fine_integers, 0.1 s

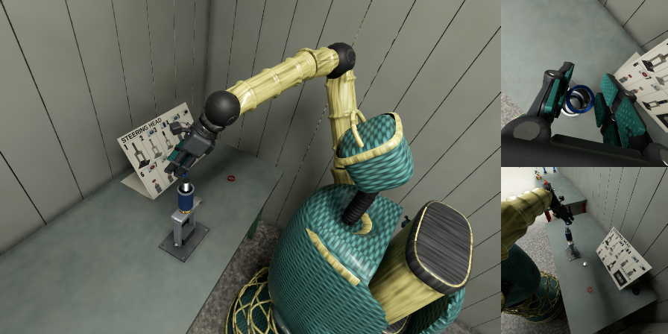R 514 242 388, 34 36 -87, 72 -70 0, 40. Camera 65 564 887, 40 -65 -65, -74 -64 18
51414,24159,38757,-26307,-11126,-6969,4006

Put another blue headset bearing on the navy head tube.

49830,23542,37849,-26310,-11146,-6860,123
